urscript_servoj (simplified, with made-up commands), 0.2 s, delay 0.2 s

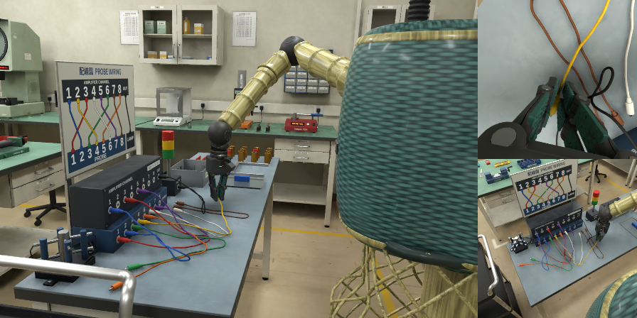R joints 123 53 28 122 -94 -52 115, 594 -336 50, 3 -3 -100, 81 58 1, 11. Torso joints 687. Base. Camera 256 945 492, 19 -95 -22, -98 -21 3
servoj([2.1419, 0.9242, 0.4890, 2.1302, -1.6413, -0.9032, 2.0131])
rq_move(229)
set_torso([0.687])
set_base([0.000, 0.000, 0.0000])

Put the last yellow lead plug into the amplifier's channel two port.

servoj([2.2946, 0.9406, 0.5299, 2.1639, -1.4942, -1.0242, 1.8322])
rq_move(255)
set_base([0.000, 0.000, 0.0002])
